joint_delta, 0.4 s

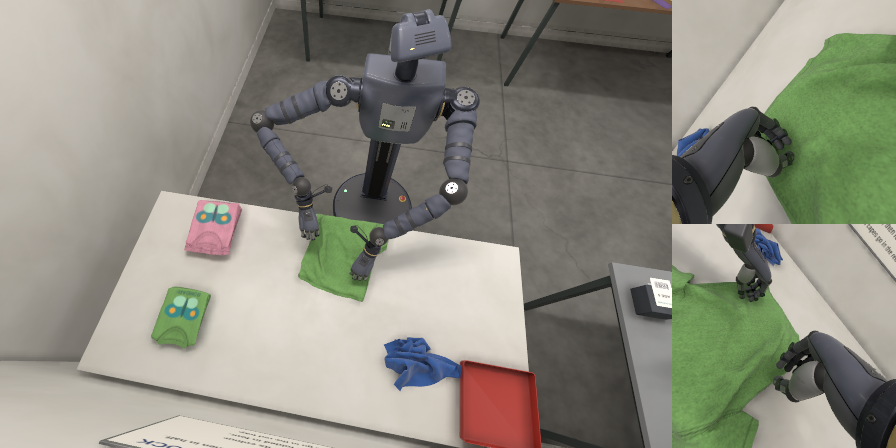R joints 44 67 -67 113 45 -43 34, 502 -265 90, 4 2 -100, 93 37 4, 13, tips 15 35 123, 21 61 125, 4 64 125, -12 63 121, -28 65 110. L joints 76 4 -116 62 52 -35 63, 621 -59 16, 0 0 -100, -90 44 0, 9, tips 15 -36 124, 21 -60 125, 4 -60 125, -12 -56 122, -28 -58 109. Torso joints 730. Base. Camera 1002 -98 1298, -41 -6 -91, -16 99 1

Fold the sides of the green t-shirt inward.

R551396489353572488392502t499497501i500501500m500499500r500500500l500501500 L499499500497502501498501t500500500i500499500m500499500r500500500l500500500
